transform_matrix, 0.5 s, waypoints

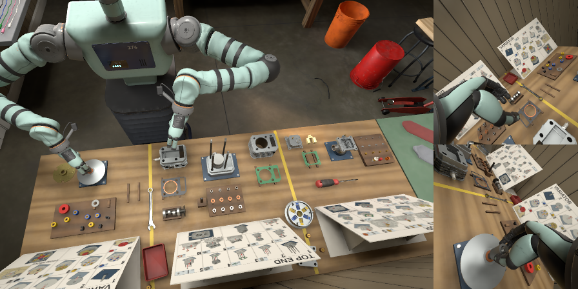R 385 -235 84, 1 1 -100, 86 50 1, 17, tips 13 24 104, 18 54 105, 3 54 105. L 407 134 279, -5 -25 -97, -98 17 0, 30, tips 13 -18 105, 18 -61 105, 4 -60 105. Base. Camera 777 204 965, -43 10 -89, 14 99 5
right matrix: -0.502 0.865 0.006 0.385 0.865 0.502 0.009 -0.235 0.005 0.010 -1.000 0.084; gripper: 0.017; thumb: 0.013 0.024 0.104; index: 0.018 0.054 0.105; middle: 0.003 0.054 0.105
left matrix: -0.167 -0.985 -0.046 0.407 -0.951 0.174 -0.254 0.134 0.258 0.002 -0.966 0.279; gripper: 0.030; thumb: 0.013 -0.018 0.105; index: 0.018 -0.061 0.105; middle: 0.004 -0.060 0.105
base: 0.000 0.000 0.000

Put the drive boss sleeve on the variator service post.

right matrix: -0.501 0.865 0.008 0.385 0.865 0.501 0.008 -0.235 0.003 0.011 -1.000 0.068; gripper: 0.010; thumb: 0.013 0.027 0.104; index: 0.018 0.052 0.105; middle: 0.003 0.053 0.105
left matrix: -0.167 -0.985 -0.046 0.407 -0.951 0.174 -0.254 0.134 0.258 0.001 -0.966 0.279; index: 0.018 -0.060 0.105; middle: 0.004 -0.061 0.105
